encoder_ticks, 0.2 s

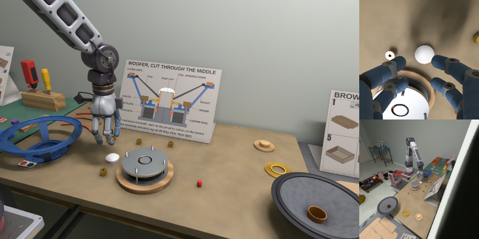R joints 25 11 129 0 40 -38, 660 -164 103, 0 0 -100, 98 21 0, 35, tips 18 -25 147, 18 25 147, -18 25 147, -18 -25 147. Torso joints 330. Base. Camera 108 -533 488, 87 21 -45, 26 -96 5
2334,2173,3521,2051,2500,1620,35,18,-25,147,18,25,147,-18,25,147,-18,-25,147,330,0,0,2048

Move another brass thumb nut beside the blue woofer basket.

2344,2165,3545,2053,2484,1818,35,18,-25,147,18,25,147,-18,25,147,-18,-25,147,330,0,0,2048
